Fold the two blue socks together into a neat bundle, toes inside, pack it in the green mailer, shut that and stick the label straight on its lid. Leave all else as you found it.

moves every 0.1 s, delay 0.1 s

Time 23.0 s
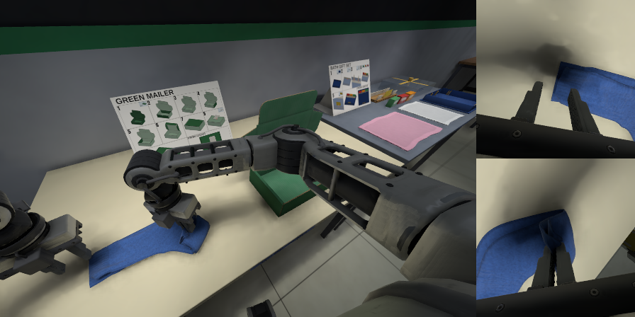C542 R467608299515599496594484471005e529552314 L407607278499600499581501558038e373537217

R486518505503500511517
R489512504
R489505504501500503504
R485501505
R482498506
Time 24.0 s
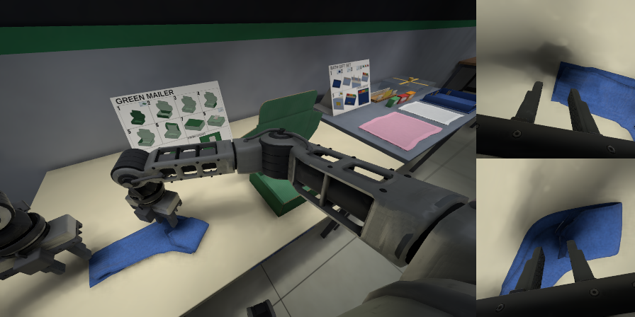C542 R452609304500600500597500478034e524551312 L407607278499600499581501558038e373537217

R542493507500470500504
R543496506500469499500
R542496507500469499504
R542497507499469499500
R542497506499469499505 L502501501500500500506
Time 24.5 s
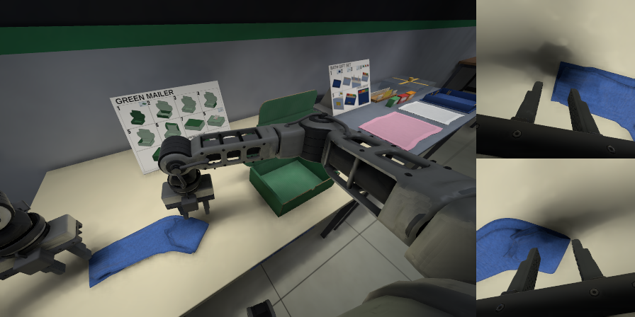C542 R474604308500600501595500532047e546547319 L407607278499600499581501558038e373537217

R542496507500469500500 L511503507500501500500
R542496507500470500504 L521506513500502500506
R542497507500470499500 L526508516e503504530
R541496507500469499504 L527508516501502500506
R539496507500470499500 L526507515501502500500
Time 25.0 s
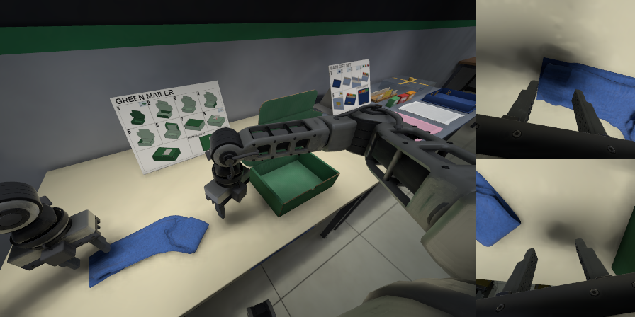C542 R498602312500600501561500579056e569543318 L414609283500600499582501557050e374539226

R535497506500474499500 L524507514500502499500
R521498503499485500500 L514505509
R507499501500495500500 L505502502
hold
R500500500500500499500
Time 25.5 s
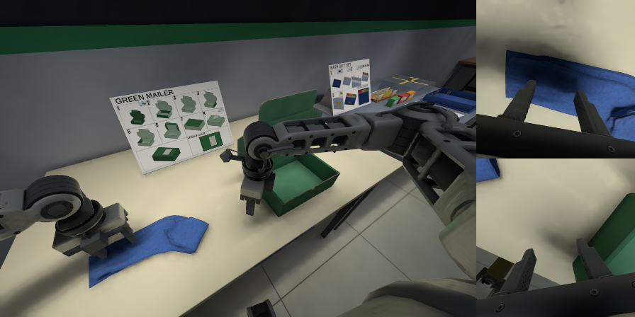C542 R512601314500600500529500596060e584540314 L424612289500600500584500555056e376541237

hold
L501501500
L505510501
L509518501500500501497
L508516501
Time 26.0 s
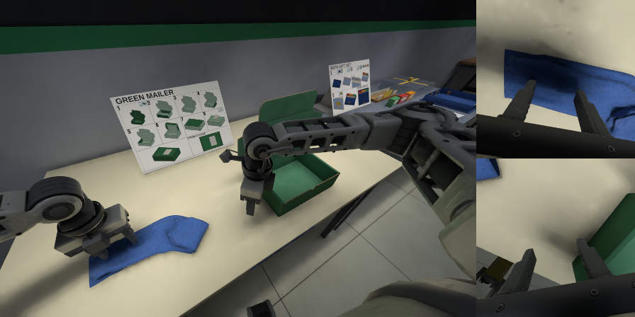C542 R512601314500600500529499596060e584540314 L425614289500600500584500555056e377542238

L504510501500500500488
L503505502
L505502503500500500490
L506502504500500500490
L506502504500500500490
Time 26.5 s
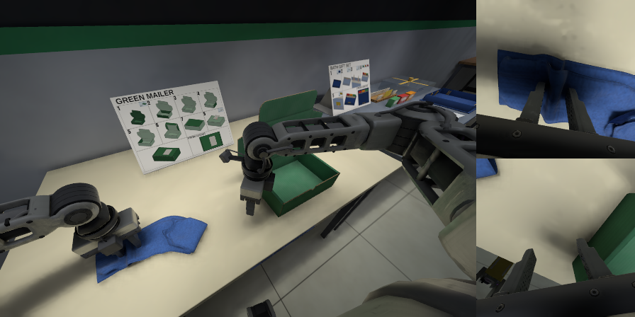C542 R512601314500600501529499596060e584540314 L428619290500600500584500555031e378545241

L506502504500500500490
L507502504500500500490
L507502504500500500490
L506502503500500500494
L504501502500500499494
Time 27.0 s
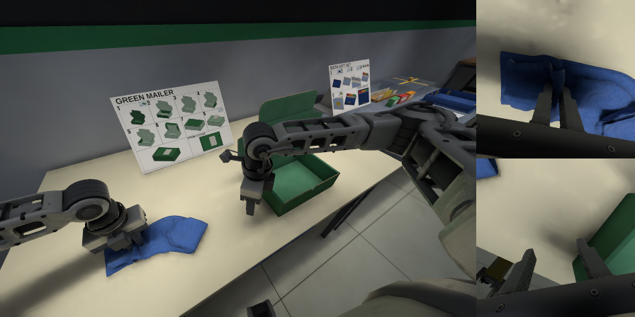C542 R512601314500600500529499596060e584540314 L431618292499600500584501555012e380546245

L503497501499501500500
L506484501497503504500e505491514
L512471502495507508500e511486526
L522465504495515510500e518483536
R500501500 L530465505496521510500e527485542
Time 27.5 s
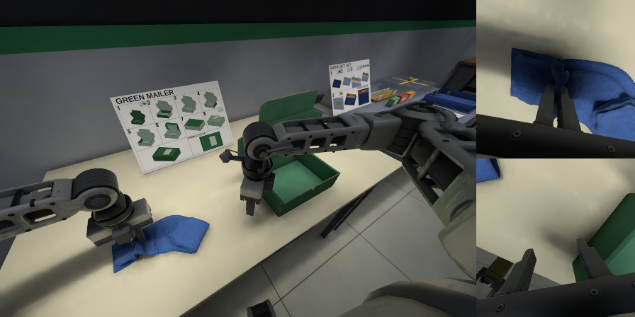C542 R512601314500600500529499596060e584540314 L435612293493600496586508550006e383543251

L535472505497525508500e530487540
L538482506498526505500
L539493506499527501500
L539502506500527497500
L537512506500525493500
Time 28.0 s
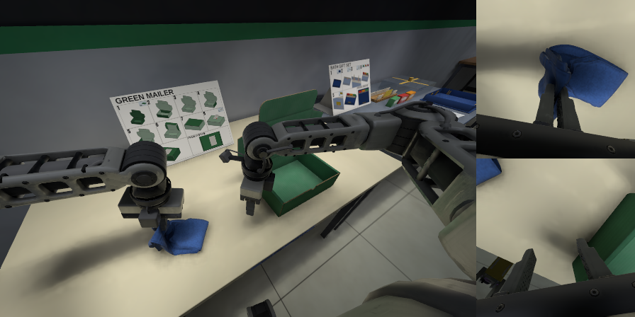C542 R512600314500600500529499596060e583540314 L454599296480598499598520506006e398537271

L533520505499523491500
L525524504498517490500
L517524502498511490510
L512518500498506493500
L510511498499502496513
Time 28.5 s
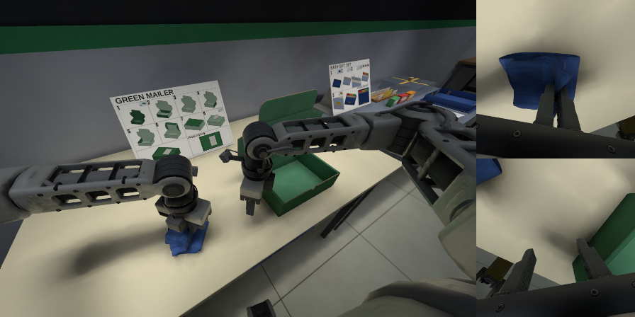C542 R512600314500600500529499596060e584540314 L470609298496600501595504469016e404545275

L512506497
L514502495500500499500
L517497494
L518491494500500500510
L512479496e509488508
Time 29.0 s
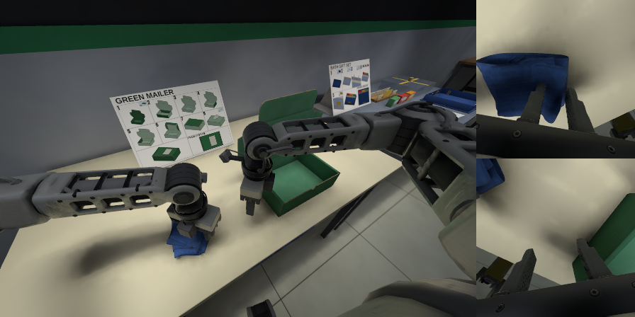C542 R512600314500600500529499596060e584540314 L477612296500600500595500467029e409548277

R498500499500500500509 L503468498500501499500e498481503
R489500497 L488463500503506496500e479478491
R480500494500501500511 L474462500506512494496e463480478
R473500491 L465458500508516492500e454480466
R470500490500501500510 L462455500509517490500
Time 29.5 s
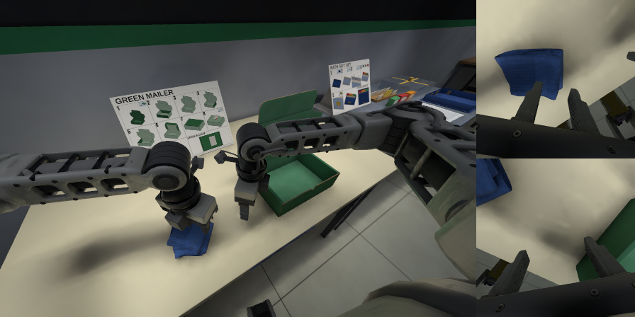C542 R507601313500600500529500596080e579540316 L475595295505600505591498459035e402539274

R468500490 L461453500509518490500
R468500490500501500508 L460452499509518491497
R469500490 L460452499509518491500
R469500490500501501505 L461452499509519490500
R469500490 L461452499510519490500
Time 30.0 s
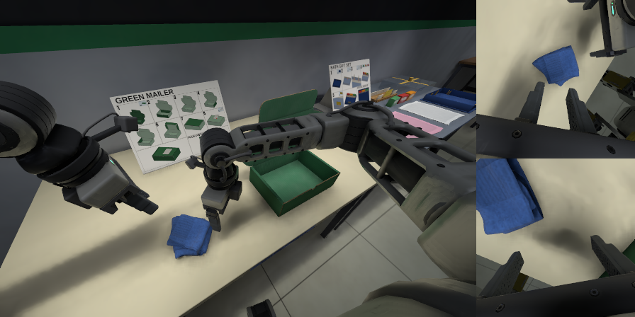C542 R490600307501600500531499595098e561542320 L453569295527595517571492430032e380531246

R469501490499501500504 L461452499510519490500
R469501490 L461452499509519491500
R470500490500501500503 L461453498509518491497e496494477
R473500492 L465457498508516491500
R478500493 L472465498507514493500
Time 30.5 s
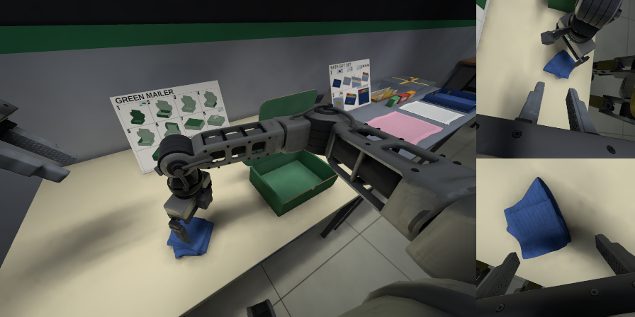C542 R473601302501600499533500594110e543543319 L432543294551584520541496409029e374529226

R487500496 L485481499504508496500
R496500499 L496494500
R500500500
L500501501500500501500
hold
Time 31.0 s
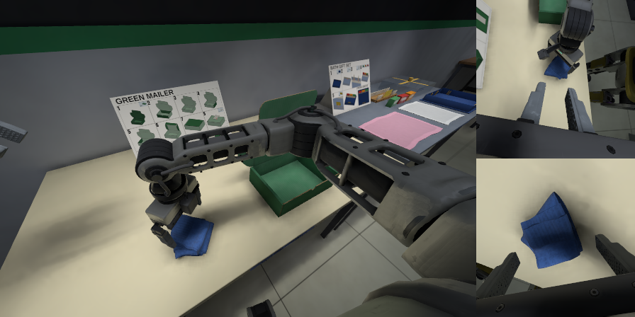C542 R467601300501600500533500594110e536544318 L424533293559579518529500404029e373528225

L500500500
hold
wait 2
R500514498500496500500
R500528495500492501500
R500533494500491501500
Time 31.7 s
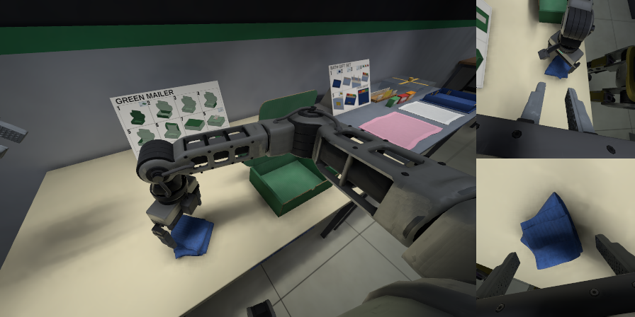C542 R467603299500600500531500595110e537545318 L424533293559579518529500404029e373528225

R501531495500492500500
R500526497500495500500
R500519500500498500480
R500511500
R500503500
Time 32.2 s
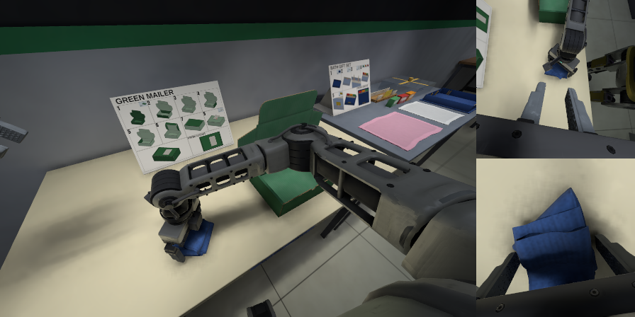C542 R467619297500600500519500598096e536552316 L424533293559579518529500404029e373528225

hold
R500501500501500500490
R500501500501500500490
R501501500500500500490
hold
